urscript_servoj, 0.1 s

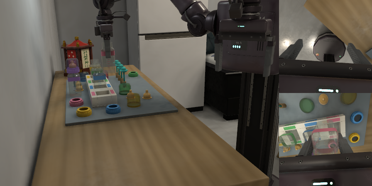R joints -6 138 -3 99 -69 45 -30, 413 -473 210, -1 0 -100, 66 75 0, 54. L joints 140 17 -125 90 -75 47 154, 502 104 230, 0 0 -100, 0 -100 0, 110. Torso joints 573. Base. Camera 1180 332 384, -73 -61 -30, -63 77 -3
servoj([-0.1047, 2.4074, -0.0545, 1.7287, -1.2043, 0.7874, -0.5176]) # right
rq_move(131) # right
servoj([2.4391, 0.3024, -2.1778, 1.5712, -1.3013, 0.8133, 2.6918]) # left
rq_move(0) # left
set_torso([0.573])
set_base([0.000, 0.000, 0.0000])

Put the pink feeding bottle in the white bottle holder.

servoj([-0.2829, 2.3813, 0.0566, 1.6320, -1.1675, 0.7461, -0.5429]) # right
rq_move(145) # right
servoj([2.4414, 0.3016, -2.1768, 1.5711, -1.3034, 0.8160, 2.6917]) # left
